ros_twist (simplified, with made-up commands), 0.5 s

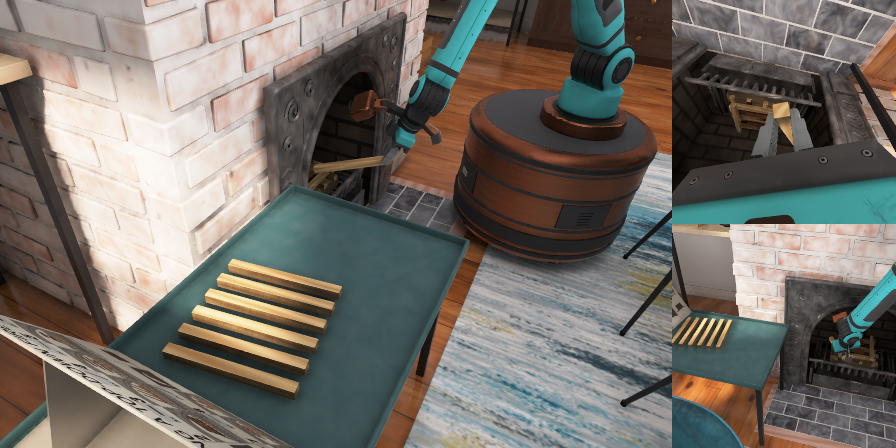R -280 -637 442, -42 -11 -90, 58 -80 -17, 19. Base. Camera 374 -1649 1100, -51 62 -60, 76 65 3

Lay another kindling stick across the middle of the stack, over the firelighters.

twist: {linear: {x: -0.200, y: 0.028, z: -0.118}, angular: {x: -0.14, y: 0.14, z: -0.32}}
gripper: {position: 0.010}
cmd_vel: {linear: {x: 0.000, y: 0.000}, angular: {z: 0.000}}
